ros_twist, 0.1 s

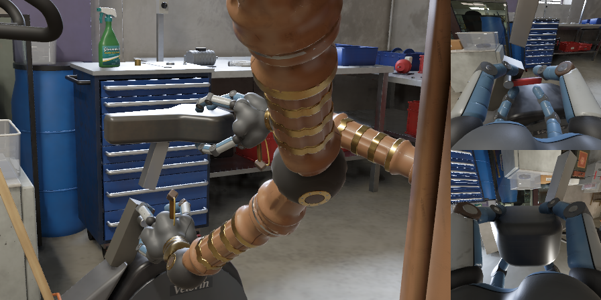R 913 -140 904, 87 47 -16, -22 65 73, 87, tips 0 -66 179, 59 -11 178, -8 41 174, -42 10 175. L 892 -2 673, 98 -18 0, -12 -70 71, 50, tips 0 34 179, 35 0 179, 0 -35 179, -36 0 179. Camera -327 479 1163, 86 -46 -23, -47 -88 3

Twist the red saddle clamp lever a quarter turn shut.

right_twist: {linear: {x: 0.000, y: 0.000, z: 0.000}, angular: {x: 0.00, y: 0.00, z: 0.00}}
right_gripper: {position: 0.073}
right_thumb: {thumb_x: 0.000, thumb_y: 0.000, thumb_z: 0.000}
right_index: {index_x: 0.000, index_y: 0.000, index_z: 0.000}
right_middle: {middle_x: 0.000, middle_y: 0.000, middle_z: 0.000}
right_ring: {ring_x: 0.000, ring_y: 0.000, ring_z: 0.000}
left_twist: {linear: {x: 0.011, y: 0.002, z: 0.003}, angular: {x: 0.01, y: 0.02, z: 0.09}}
left_gripper: {position: 0.027}
left_thumb: {thumb_x: 0.000, thumb_y: -0.038, thumb_z: 0.001}
left_index: {index_x: -0.029, index_y: 0.000, index_z: 0.001}
left_middle: {middle_x: 0.000, middle_y: 0.027, middle_z: 0.001}
left_ring: {ring_x: 0.027, ring_y: 0.000, ring_z: 0.001}
